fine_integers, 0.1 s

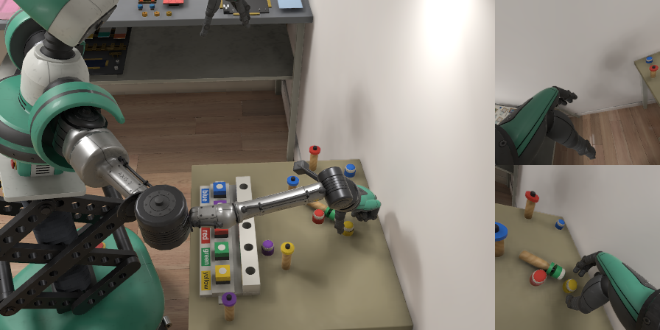R 593 -530 36, 2 1 -100, 94 34 2, 47, tips 15 16 124, 24 78 126, 6 77 126, -10 41 66, -21 39 60. L 513 -16 287, 0 0 -100, -100 0 0, 96, tips 15 12 123, 21 -106 124, 4 -106 125, -13 -107 122, -28 -104 102. Base. Camera 27 -1178 960, 32 67 -67, 91 -42 1
59331,-52993,3571,17994,25631,222,4674,1519,1580,12443,2367,7765,12568,630,7743,12576,-970,4059,6592,-2110,3888,5964,51305,-1627,28711,22213,-22204,-5,9600,1512,1200,12309,2106,-10570,12422,400,-10625,12528,-1251,-10686,12156,-2813,-10441,10219,0,0,0

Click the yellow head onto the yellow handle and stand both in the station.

59359,-53004,2119,17988,25629,234,3861,1519,1980,12443,2367,7165,12568,630,7142,12576,-975,4060,6514,-2087,3892,5972,51299,-1636,28707,22213,-22204,-3,9600,1512,1200,12309,2106,-10570,12422,400,-10625,12529,-1251,-10686,12156,-2813,-10441,10220,10,0,1
